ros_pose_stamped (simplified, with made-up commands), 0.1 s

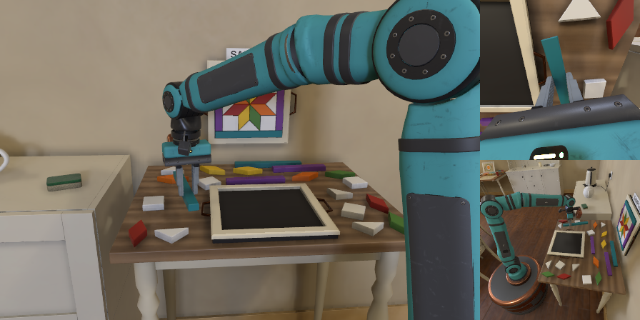R 683 189 72, 0 0 -100, 10 100 0, 24. Base. Camera -121 414 424, 86 -39 -31, -41 -91 1
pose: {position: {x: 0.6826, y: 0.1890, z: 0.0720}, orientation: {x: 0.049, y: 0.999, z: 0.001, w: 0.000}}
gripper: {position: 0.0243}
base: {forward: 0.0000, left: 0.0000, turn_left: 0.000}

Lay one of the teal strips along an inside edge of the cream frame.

pose: {position: {x: 0.6381, y: 0.1388, z: 0.0819}, orientation: {x: -0.112, y: 0.994, z: 0.000, w: 0.000}}
gripper: {position: 0.0012}
base: {forward: 0.0001, left: 0.0000, turn_left: 0.000}
